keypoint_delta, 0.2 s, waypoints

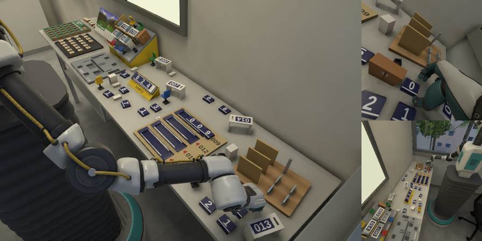R 184 709 369, 0 100 0, 83 0 55, 46, tips 15 16 124, 24 77 125, 6 77 125, -10 40 66, -21 39 59. Base. Camera 754, -1 68 74, 100 1 0

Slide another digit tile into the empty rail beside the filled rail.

R502512499505500502496500500t500500500i500500500m500500500r500500500l500500499 B500500500
